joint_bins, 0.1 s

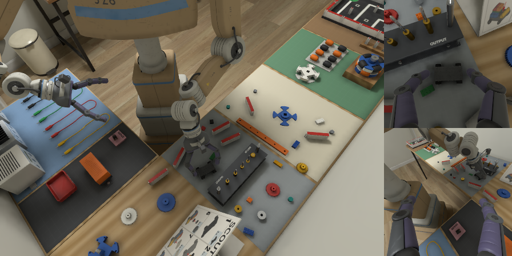R joints 38 45 -42 106 -72 16 136, 304 -117 240, -15 82 -55, 98 8 -15, 126, tips 0 -74 146, 0 74 147. L joints 22 10 -51 74 25 -72 141, 472 214 34, 47 24 -85, 45 -89 0, 75, tips 0 46 146, 0 -45 147. Torso joints 635. Base. Camera 812 228 865, -52 -7 -85, 0 100 -8

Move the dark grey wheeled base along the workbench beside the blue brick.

128 128 128 128 128 128 128 255 128 128 128 128 128 128 127 126 129 123 127 132 128 152 128 128 128 128 128 128 128 128 128 128
